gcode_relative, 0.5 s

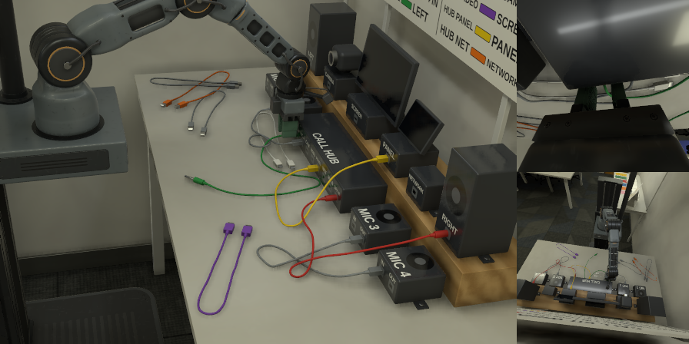R 615 102 41, 0 -1 -100, -1 -100 1, 24. Base. Camera 88 -1450 889, 24 82 -51, 97 -26 4

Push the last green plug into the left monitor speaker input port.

G91 G1 X-43.1 Y-19.8 Z48.1 A0.0 B-0.2 C16.6 S24.4
